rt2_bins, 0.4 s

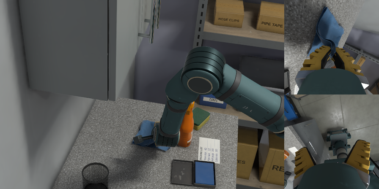R 459 75 248, 0 0 -100, 0 -100 0, 87. L 221 634 59, 71 28 -64, 58 27 77, 1. Camera -905 384 1058, 78 22 -59, 31 -95 5

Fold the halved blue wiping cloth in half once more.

0 128 128 128 128 128 128 1 129 126 126 127 130 132 251
